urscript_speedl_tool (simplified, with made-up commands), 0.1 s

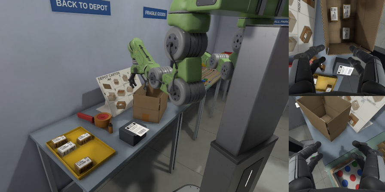R 297 390 1242, -65 70 -30, -41 0 91, 80, tips 19 -48 147, 18 48 147, -18 48 147, -18 -48 146. L -20 371 974, 11 99 4, 92 -8 -38, 63, tips 18 39 147, 18 -39 147, -18 -40 146, -18 40 147. Base. Camera 614, 1 41 91, 100 -3 0

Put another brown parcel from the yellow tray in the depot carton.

right: speedl(in_tool([0.004, 0.002, 0.004, 0.00, 0.00, 0.00]), a=5)
right: rq_move(93)
right: set_thumb([0.000, 0.000, 0.000])
right: set_index([0.000, 0.000, 0.000])
right: set_middle([0.000, 0.000, 0.000])
right: set_ring([0.000, 0.000, 0.000])
left: speedl(in_tool([-0.181, -0.187, -0.062, 0.06, 0.06, 0.14]), a=5)
left: rq_move(127)
left: set_thumb([0.000, 0.000, 0.000])
left: set_index([0.000, 0.000, 0.000])
left: set_middle([0.000, 0.000, 0.000])
left: set_ring([0.000, 0.000, 0.000])
set_base([0.000, 0.000, 0.00])
